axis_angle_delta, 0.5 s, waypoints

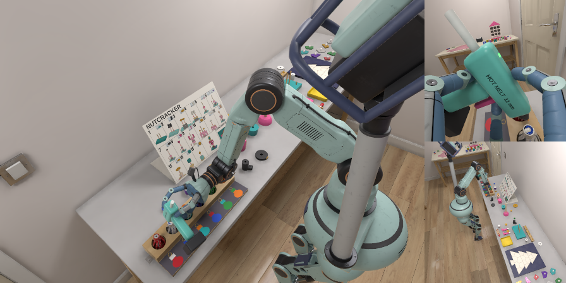R 374 437 202, 7 100 -3, 75 -7 -66, 56, tips 0 -37 145, 31 17 147, -31 21 146. Base. Camera -56 686 970, 49 -53 -70, -77 -63 -6

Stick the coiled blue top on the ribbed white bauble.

position: 9.0 3.2 2.7; rotation: -0.20 -0.98 0.03 23.5; gripper: 4.4; thumb: 0.0 0.3 0.0; index: -0.8 -0.6 -0.2; middle: 0.2 -0.3 0.0
